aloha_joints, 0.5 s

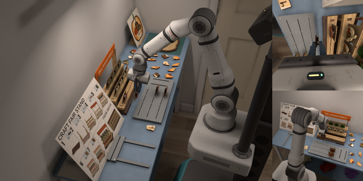R joints 0 18 120 0 38 -98, 515 -1 909, 8 0 -100, 99 13 8, 12. Torso joints 440. Camera 1 1181 2010, 31 -69 -65, -92 -40 -1
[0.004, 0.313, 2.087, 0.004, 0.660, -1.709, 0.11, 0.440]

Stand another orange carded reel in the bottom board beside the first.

[0.057, 0.436, 1.877, 0.003, 0.746, -1.760, 0.00, 0.440]
